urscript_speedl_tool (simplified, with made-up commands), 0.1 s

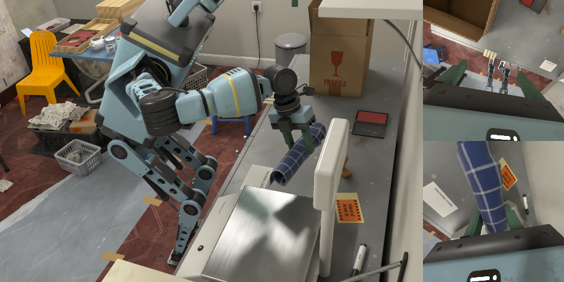R 163 720 903, 24 95 -17, 76 -30 -57, 46. L 243 502 1483, 0 100 0, -24 0 -97, 110. Base. Camera 921, -7 59 80, 99 12 0

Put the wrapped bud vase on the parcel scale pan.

right: speedl(in_tool([-0.224, 0.064, 0.015, 0.00, -0.05, 0.14]), a=5)
right: rq_move(171)
left: speedl(in_tool([0.000, 0.000, 0.000, 0.00, 0.00, 0.00]), a=5)
left: rq_move(0)
set_base([0.000, 0.000, 0.00])
